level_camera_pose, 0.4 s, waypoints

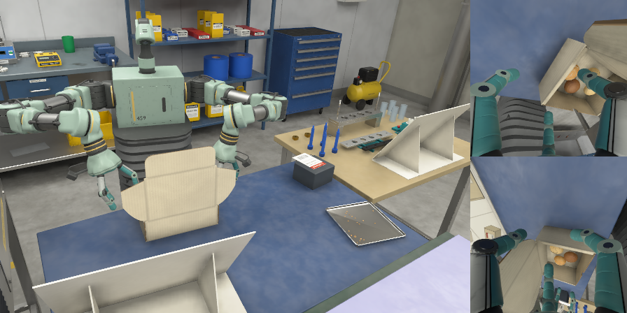R -314 625 882, 36 92 -17, 11 14 98, 79, tips 0 -48 147, 41 24 146, -41 24 146. L -36 655 1040, -23 97 -8, -8 -10 -99, 103, tips 0 60 147, 52 -30 147, -52 -30 147. Base. Camera 764, 2 47 88, 100 -4 0
R422656470536592483511514598079t500500500i500500500m500500500 L491664510477597492492490401103t500500500i500500500m500500500 B500500500

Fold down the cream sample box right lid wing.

R421656466540590483499519598080i501501500 L491666510477597492492490401104m500499500
